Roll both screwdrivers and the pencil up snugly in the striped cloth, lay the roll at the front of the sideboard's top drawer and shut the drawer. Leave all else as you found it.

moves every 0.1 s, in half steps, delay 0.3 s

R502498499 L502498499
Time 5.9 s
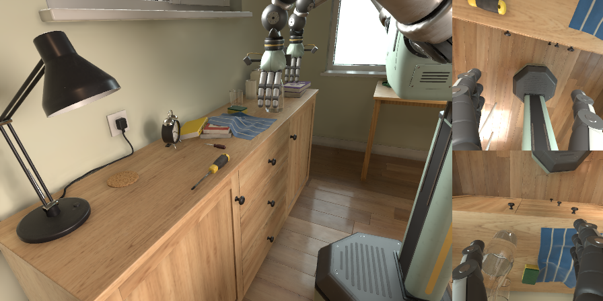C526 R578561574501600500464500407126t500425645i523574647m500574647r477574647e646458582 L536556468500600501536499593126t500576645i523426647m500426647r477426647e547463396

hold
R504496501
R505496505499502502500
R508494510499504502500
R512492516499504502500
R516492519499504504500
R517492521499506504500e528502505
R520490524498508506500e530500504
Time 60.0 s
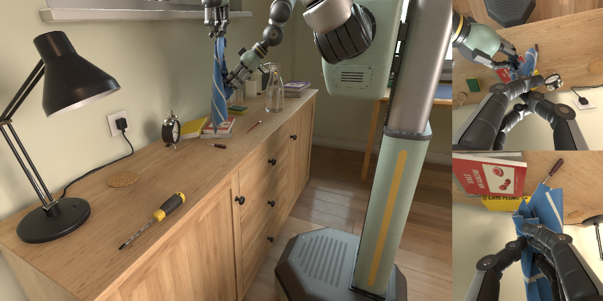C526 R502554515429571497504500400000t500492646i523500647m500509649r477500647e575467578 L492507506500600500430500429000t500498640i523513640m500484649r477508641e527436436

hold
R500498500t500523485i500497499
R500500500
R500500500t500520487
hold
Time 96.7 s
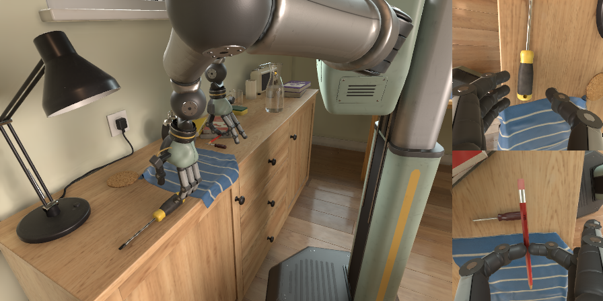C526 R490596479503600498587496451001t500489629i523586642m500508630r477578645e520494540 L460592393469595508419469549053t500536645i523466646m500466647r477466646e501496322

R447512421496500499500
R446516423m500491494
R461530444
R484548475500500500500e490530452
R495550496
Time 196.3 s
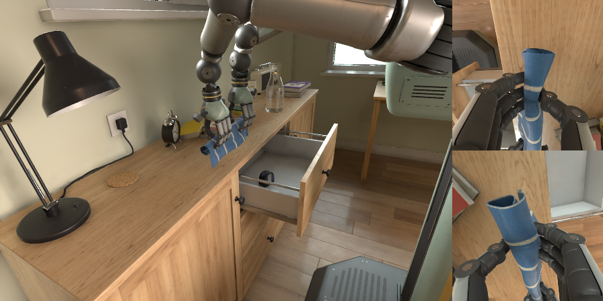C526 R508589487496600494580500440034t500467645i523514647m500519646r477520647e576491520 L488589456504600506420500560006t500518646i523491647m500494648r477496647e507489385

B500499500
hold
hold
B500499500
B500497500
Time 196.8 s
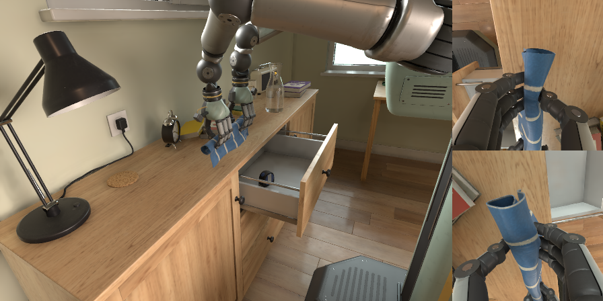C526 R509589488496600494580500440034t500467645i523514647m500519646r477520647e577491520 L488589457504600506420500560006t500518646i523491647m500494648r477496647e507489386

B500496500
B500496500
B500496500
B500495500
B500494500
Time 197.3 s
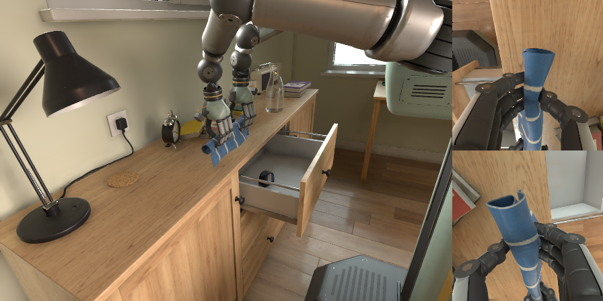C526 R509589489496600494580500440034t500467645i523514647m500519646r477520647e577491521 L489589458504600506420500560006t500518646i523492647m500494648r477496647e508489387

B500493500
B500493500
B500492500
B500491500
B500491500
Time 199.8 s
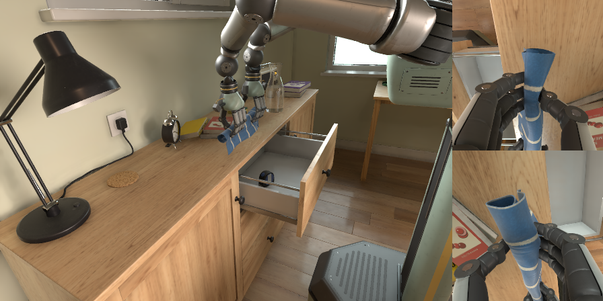C526 R522589511496600494580500440034t500467645i523514647m500519646r477520647e590491543 L501589480504600506420500560006t500518646i523491647m500494648r477496647e520489409

B500493500
B500494500
B500494500
B500494500
B500495500
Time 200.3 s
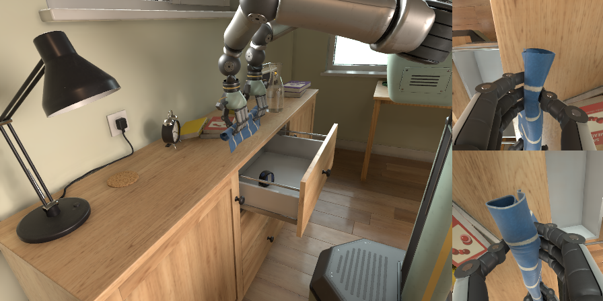C526 R524589515496600494580500440034t500467645i523514647m500519646r477520647e592491547 L504589484504600506420500560006t500518646i523491647m500494648r477496647e522489413

B500496500
B500497500
B500497500
hold
B500499500
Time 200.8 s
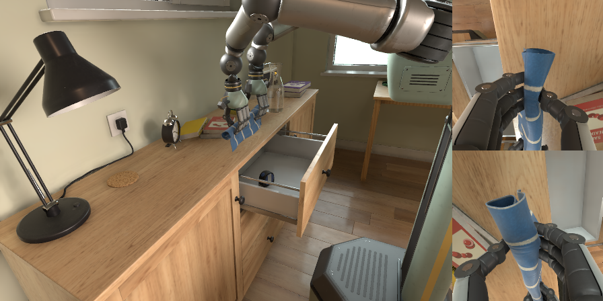C526 R525589517496600494580500440034t500467645i523514647m500519646r477520647e593491549 L505589486504600506420500560006t500518646i523491647m500494648r477496647e524489415

B500498500
B500490500
B500477500
B500467500
R508498510 B500469499
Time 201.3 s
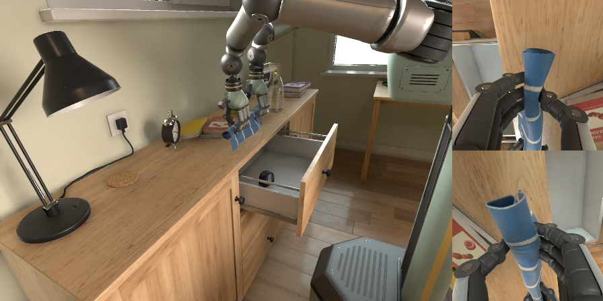C526 R526589518496600494580500440034t500467645i523514647m500519646r477520647e594491550 L505589487504600506420500560006t500518646i523491647m500494648r477496647e524489416

B500481499
hold
hold
hold
hold
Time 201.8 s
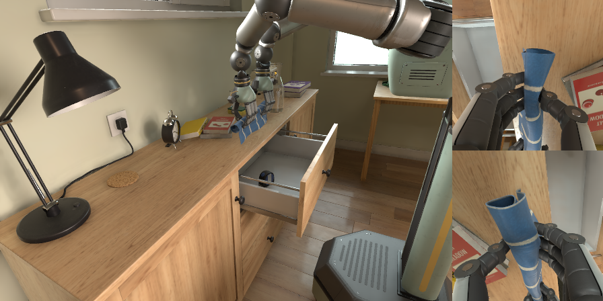C526 R534589532495600493580500440034t500467645i523514647m500519646r477520647e601491562 L513588501504600505420500560006t500518646i523491647m500494648r477496647e531489428

hold
hold
L504496501
hold
hold
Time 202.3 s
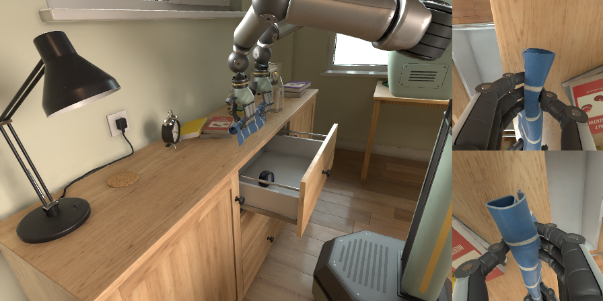C526 R532589529496600494580500440034t500467645i523513647m500519646r477520647e600491561 L512589498504600506420500560006t500518646i523492647m500494648r477496647e530489427

hold
hold
hold
hold
hold
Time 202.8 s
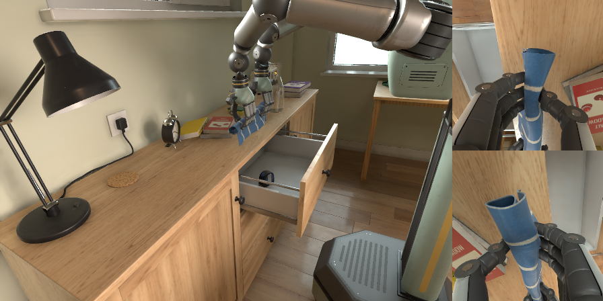C526 R532589529496600494580500440034t500467645i523514647m500519646r477520647e600491562 L512589498504600506420500560006t500518646i523492647m500494648r477496647e531489428

R538504492500496500500 L538502490500496500500
R573510483500490500500 L574508481500490500500
R589512479500488500500 L589510477499488502500
R588512480500488500500 L589510477499488502500t500481492m500510495
R583524483500490500500 L584516479500490500500
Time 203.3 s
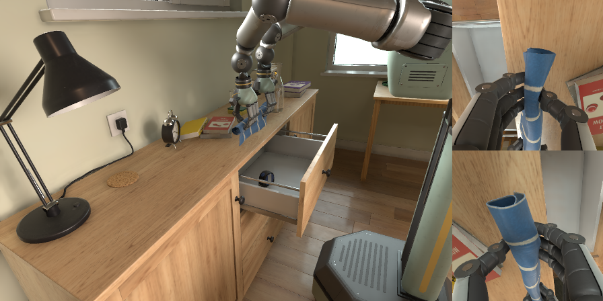C526 R537590528496600494582500442034t500467645i523514647m500519646r477520646e601491564 L517590497504600506418500558006t500518646i523492647m500494648r477496647e530489426

R574536487501492498500 L577526484500492500500e497514497
R566550493501494498500e511522520 L567544489500494500500e495524509
R559564497e507532519 L559560495e494536521
R552570500e506542516 L552568498e493544525
R545572502e503546513 L548572500e497548528
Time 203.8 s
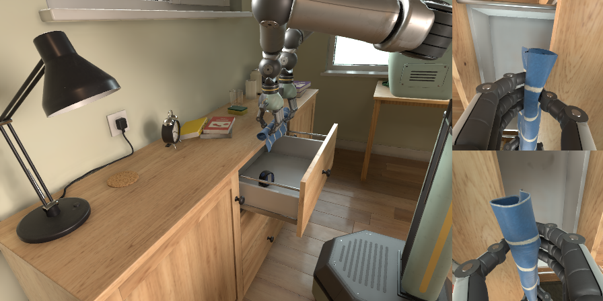C526 R557595524496600494586501449034t500467645i523514647m500519646r477519646e609493574 L537594492503600506414499551006t500518646i523493647m500494647r477495648e529492420

R529576502e497550503 L533574501e497552528
R515582500e489554495 L519580499e498554522
R506584500 L509584498
R500584500 L502584499501500498500
R498576501499500498500 L500576500499500496500
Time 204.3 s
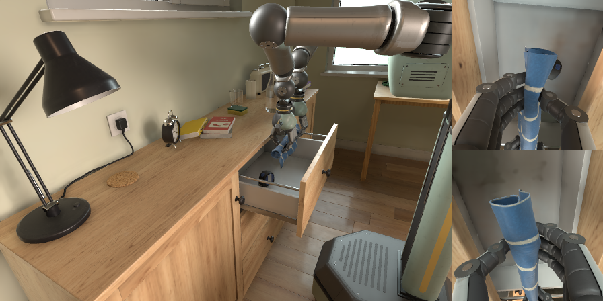C526 R570617524497600494587500450034t500467645i523514647m500519646r477519646e610504578 L551615491503600506413500550006t500518646i523493647m500494647r477495648e528504427

R500568500496500493500 L502570501498500493500
R502560501494500490500 L502562499496502491500
R505554497494498490500 L505556497494502490500
R514544493494498490500 L512546493494500490500
R522534489494500490500 L522536489496500491500e507524512
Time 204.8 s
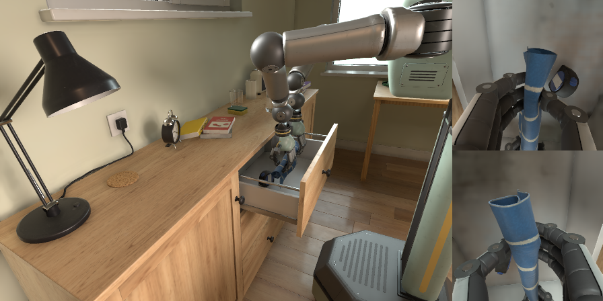C526 R570638524501600492587495451034t500467645i523514647m500519646r477519646e607519575 L551638491507600504413505550006t500518646i523493647m500494647r477495648e529519432

R525530486496500491500 L527530485496500491500
R527528485496500493500 L527528485494500490500
R527528485496500493500e497520489 L527530485494500490500
R522530487496500493500 L524530488496502493500
R517532490496498493500 L517532490497502495500
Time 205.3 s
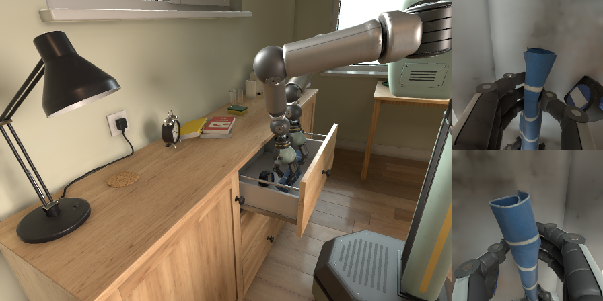C526 R574650521510599487586484452034t500467645i523514647m500519646r477519646e606528571 L556649489517599499414515550006t500518646i523492647m500494647r477495648e531528435

R512532493497498495500 L512532493497500495500
R510530494497500497500 L510530494497500495500
R509528496499500498500 L507528496
R504518499 L505518497
L502504499500500500500
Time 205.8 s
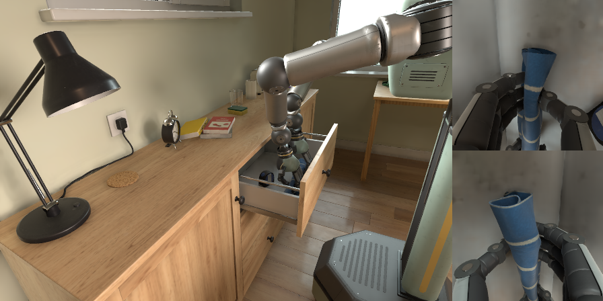C526 R579659518517597483586477453034t500467645i523514647m500519646r477519646e605535568 L561658486523597495416523549006t500518646i523492647m500494647r477495647e533535438

R500498500500500500500i500491496
hold
hold
hold
hold
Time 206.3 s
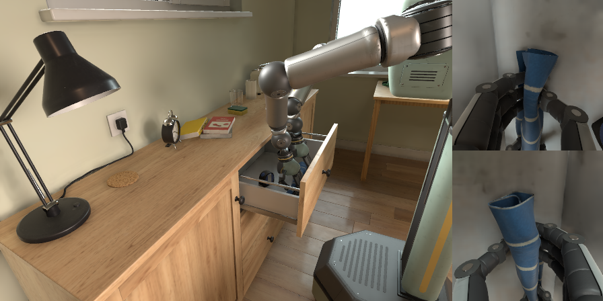C526 R580662518518597482585476453034t500468645i523513647m500519646r477519646e606538566 L561662486524597494416524549006t500518646i523492647m500494647r477495647e535538439

hold
hold
hold
hold
hold
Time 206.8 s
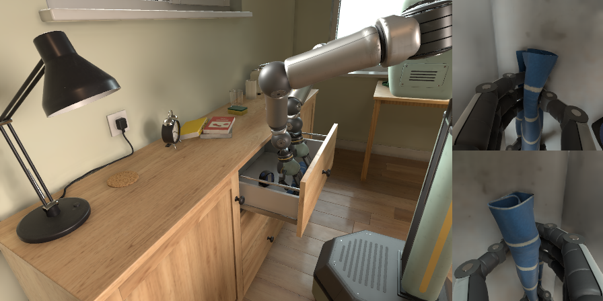C526 R580662518518597482585476454034t500468645i523513647m500519646r477519646e606538566 L561662486524597494416524549006t500518646i523492647m500494647r477495647e535538439

L502500499t500482493i500509496
Rt500512497i500498498m500498499r500497499 Lt500489495i500502497m500502497r500502497
Rt500505499i500510500m500507500r500506500 Lt500502498i500490499m500488499r500488499
Rt500499500i500517500m500512500r500512500 Lt500511499i500482499m500479499r500484499
Ri500517500m500512500r500512500 Lt500514500i500482500m500479500r500478500
Rt500496500i500513499 Lm500486500r500484500
Rt500498500i500505499m500504500r500504500 Lt500506500m500494500
